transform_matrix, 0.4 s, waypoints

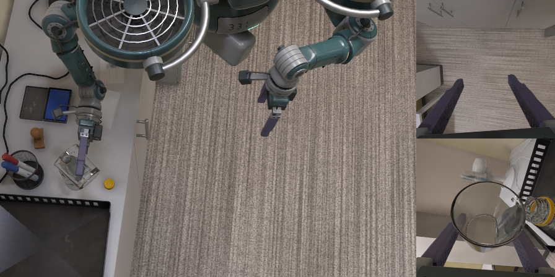R 290 -466 246, 92 -39 -9, -12 -7 -99, 74. L 339 -7 440, 7 -14 -99, -96 27 -11, 80. Camera 826 -400 1844, -31 16 -94, 31 95 6
right matrix: -0.379 -0.125 0.917 0.290 -0.919 -0.066 -0.389 -0.466 0.109 -0.990 -0.090 0.246; gripper: 0.074
left matrix: -0.282 -0.956 0.075 0.339 -0.953 0.270 -0.140 -0.007 0.114 -0.111 -0.987 0.440; gripper: 0.080

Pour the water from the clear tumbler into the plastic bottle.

right matrix: -0.384 -0.078 0.920 0.289 -0.921 -0.038 -0.388 -0.466 0.065 -0.996 -0.057 0.250; gripper: 0.068
left matrix: -0.283 -0.956 0.075 0.339 -0.952 0.271 -0.140 -0.007 0.113 -0.111 -0.987 0.440
